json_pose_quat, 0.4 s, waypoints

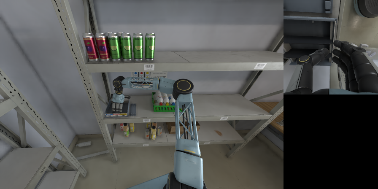R 741 212 1031, 3 17 -98, -97 24 2, 12, tips 0 -19 176, 30 17 178, 0 16 178, -30 16 178. Base. Head -15 34. Camera 26 179 1651, 80 -22 -56, -27 -96 0
{"arm": {"position": [0.741, 0.212, 1.031], "rotation": [0.063, -0.612, 0.786, 0.060], "gripper": 0.012, "thumb": [0.000, -0.019, 0.176], "index": [0.030, 0.017, 0.178], "middle": [0.000, 0.016, 0.178], "ring": [-0.030, 0.016, 0.178]}, "base": [0.000, 0.000, 0.000], "head": [-0.270, 0.595]}

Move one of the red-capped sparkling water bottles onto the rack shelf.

{"arm": {"position": [0.743, 0.205, 1.037], "rotation": [0.100, -0.608, 0.785, 0.066], "index": [0.030, 0.016, 0.178]}}
